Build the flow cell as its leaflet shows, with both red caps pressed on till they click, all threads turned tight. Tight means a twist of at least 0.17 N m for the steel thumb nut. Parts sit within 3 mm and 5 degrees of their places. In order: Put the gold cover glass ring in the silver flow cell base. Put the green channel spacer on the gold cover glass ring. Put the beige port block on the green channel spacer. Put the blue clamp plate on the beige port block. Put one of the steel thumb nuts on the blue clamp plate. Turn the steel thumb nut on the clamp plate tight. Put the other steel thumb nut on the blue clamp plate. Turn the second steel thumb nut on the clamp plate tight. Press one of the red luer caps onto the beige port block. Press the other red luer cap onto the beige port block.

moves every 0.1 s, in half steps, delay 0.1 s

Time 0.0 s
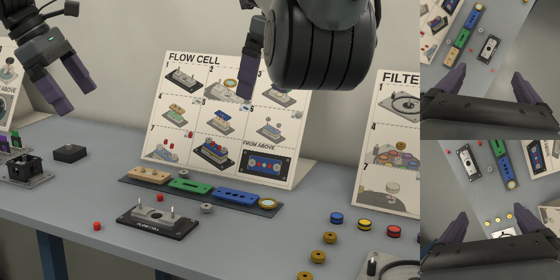C521 R522560462479598506568510572094e525521372 L439563470548588500481510402094e350455450

hold
B500502497
B498508488
B496517477
B495526465
B495534454
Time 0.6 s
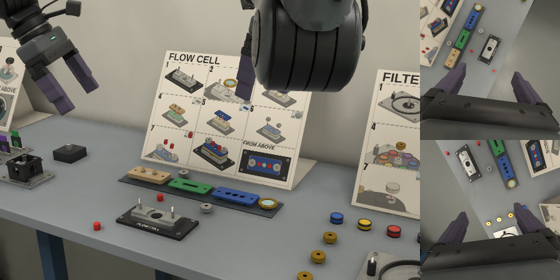C521 R521560460480598507573510568094e518521371 L439564475548588497475510404094e349455460

B494540445
B493546438
B492550432
B492554426
B492556423
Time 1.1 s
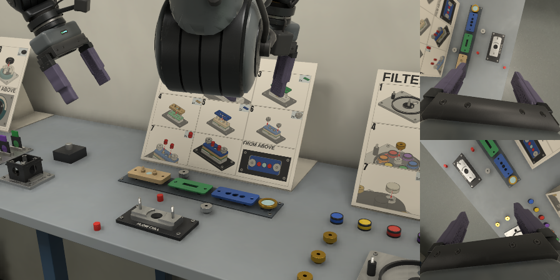C521 R517560458482598512587510548094e493521372 L441564491546588485452510413094e350455499

B493556423
B493555425
B493553427
B493550431
B493545438
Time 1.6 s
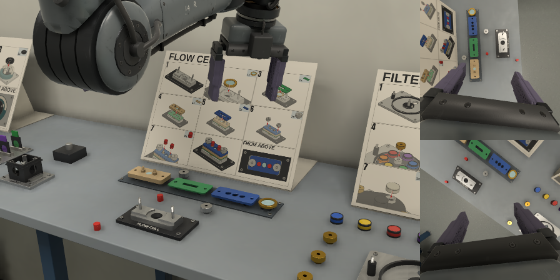C521 R511560456486598516597510522094e464521380 L448563509540588473429510430094e363455542

B493539446
B494532455
B496525466
B497517477
B499508488
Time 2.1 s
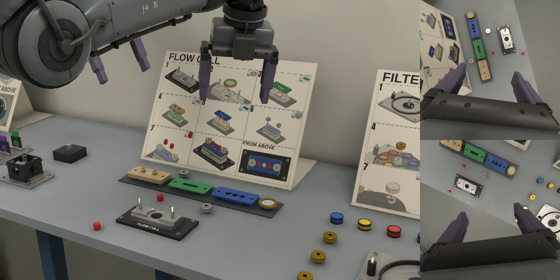C521 R508560456489598518599510507094e450521388 L454563519535588467419510442094e375455564

hold
hold
hold
hold
hold
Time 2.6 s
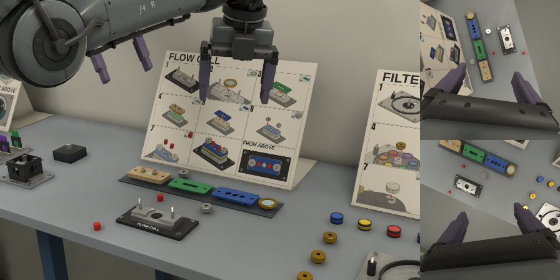C521 R509560455489598518599510506094e450521388 L455563518535588467419510442094e376455565

R506496478 L516512494500494502463e490540486
R514490454 L534524486500490502500
R518488438 L546528474498488502500
R522484426 L558538472500482504500
R526482408 L574548466500476506500
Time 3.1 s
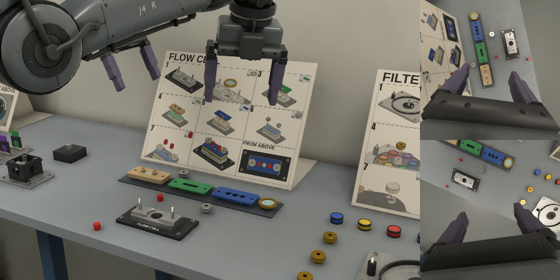C521 R512557443489598519599510506094e449522382 L464570515536588470425509434067e375475557

R532480394 L582554456498476504500
R530478398 L584552460498476504500
R524482418 L582552462500476504500
R518488440 L582552462500474504500
R510494468 L580552462498474502500e556572430
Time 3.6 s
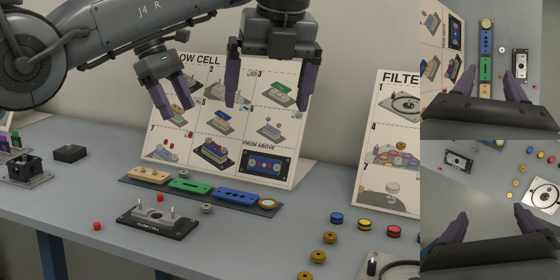C521 R519552419489598519599510506094e449523373 L487585503539589478442504418057e390502541

L582552462498476502500
L580554462500476502500
L582552464500474502500
L580552462498474500500
L580552462498474500500
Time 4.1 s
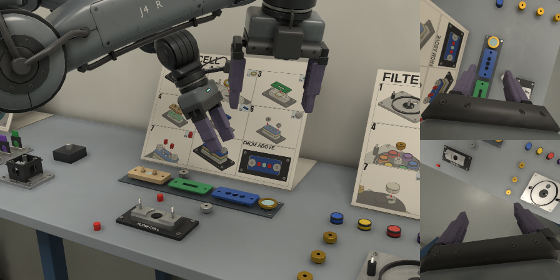C521 R520552418489598518599510506094e449523372 L510599492541590485463502407057e408516522

L578554462498474500500e586514450
L576550466498476500500e590504456
L564540476500480500500
L546528480500486500500
L522516488
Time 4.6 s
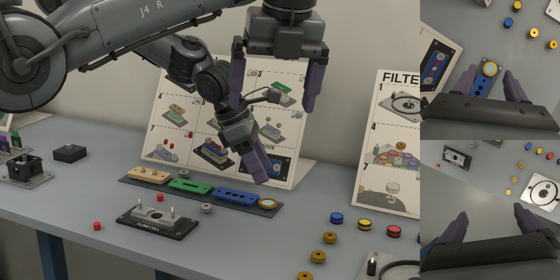C521 R520552418489598518599510506094e449523372 L528612484543590492482500402057e429517509

L506504498500498498500
hold
hold
L504524500
L506546500
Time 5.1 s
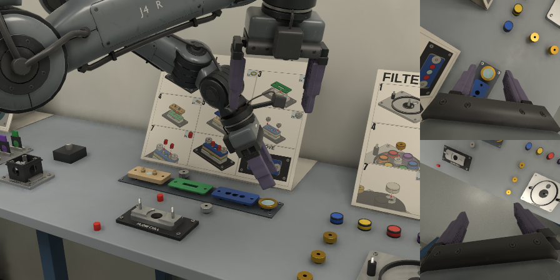C521 R520552418489598518599510506094e449523372 L529614484544590493483500402057e431517508

L506546496
L504538498500500500477e536490484
L502532502
L502522502
L500512500
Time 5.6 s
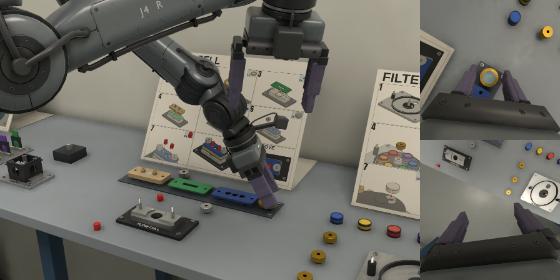C521 R520552418489598518599510506094e449523372 L530624483544590493483500402039e440515502

hold
hold
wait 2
L496472500
L490442498
L462434494500506500500
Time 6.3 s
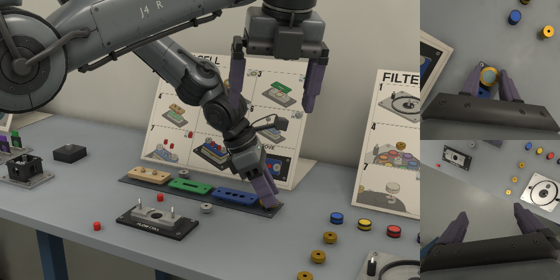C521 R520552418489598518599510506094e449523372 L530620483544590493483500402038e435516507

L434446486498512502500
L412472482500516502500
L404492480500516500500e420502536
L398502478500518500500e420498530
L398502478500518500500
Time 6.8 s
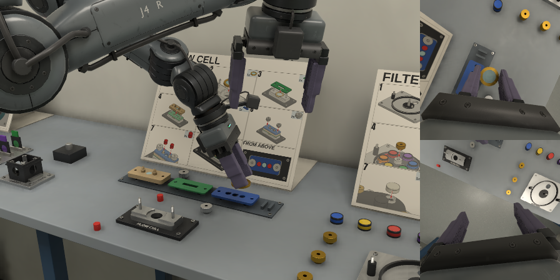C521 R520552418489598518599510506094e449523372 L509611479542590488471500404038e413517519

L402502480498518500500
L402502480498518500500
L402502480500516500500
L406504478500516500500e444484520
L424516482500514500500
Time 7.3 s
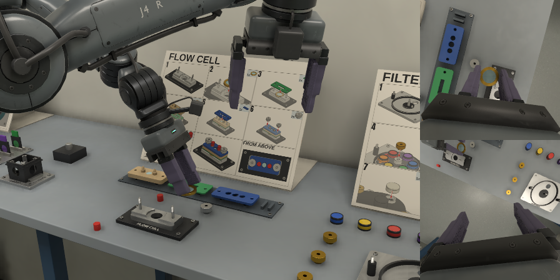C521 R520552418489598518599510506094e449523372 L482611473539590481456500410038e397513527

L448530490500510500500
L476538496
L492540498
L500524498
L500508500
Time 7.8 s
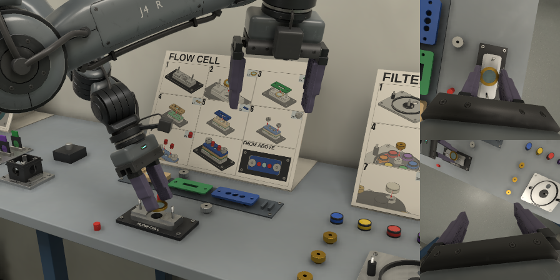C521 R520552418489598518599510506094e449523372 L473620471538590478450500413038e396513525

hold
hold
hold
L498502500
L494506500
L494508500
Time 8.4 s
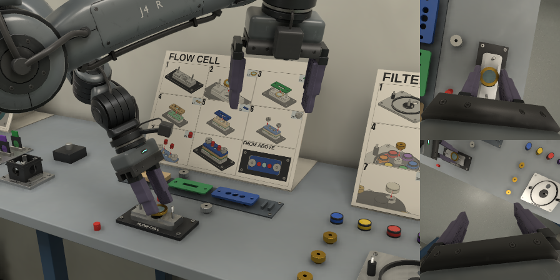C521 R520552418489598518599510506094e449523372 L472620471538590478450500413038e395514525

L498510500
L500512500
L502510500
L500506502
hold
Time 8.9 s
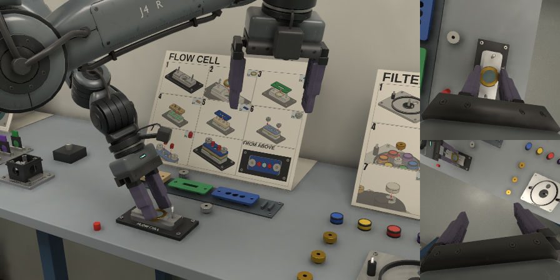C521 R520552418489598518599510506094e449523372 L472623471538590478450500413038e396514524

hold
L500500500
hold
hold
hold
L500500500500500500511
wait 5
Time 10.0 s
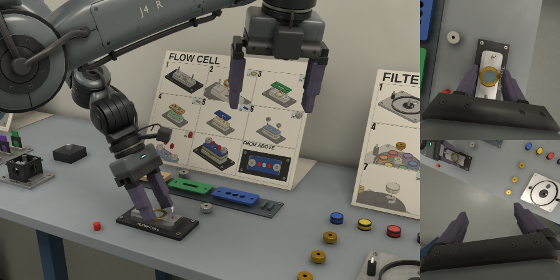C521 R520552418489598518599510506094e449523372 L472623471538590478450500413049e396514524

L500488500
L502458504
L508442520
L522452552500500502500
L534474580502500504512
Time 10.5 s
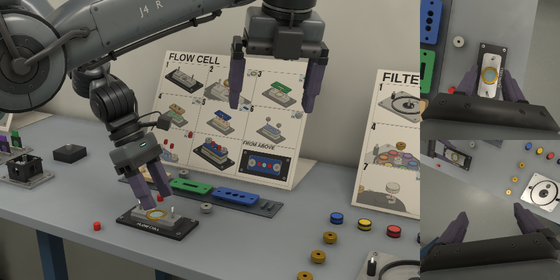C521 R520552418489598518599510506094e449523372 L473614474538590478450500413049e395510531

L540492594
L540504596502502504500
L540508598e530488520
L540508588502500504500
L526514568
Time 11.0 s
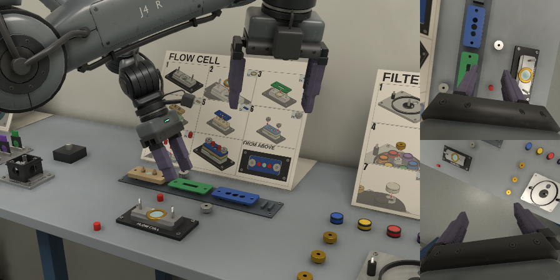C521 R520552418489598518599510506094e449523372 L484613500535591480450500413049e402506538

L518516544
L508510520
hold
L500500498
hold
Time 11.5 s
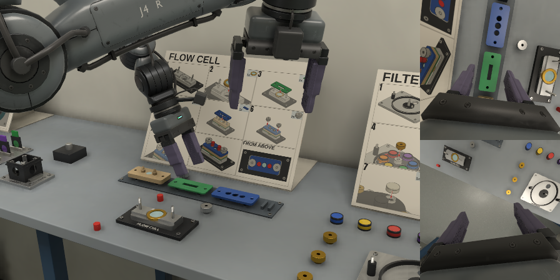C521 R520552418489598518599510506094e449523372 L487616508534592480450500413061e405506539

hold
hold
L504526496
L508550492500500500477
L506548490
L502532498
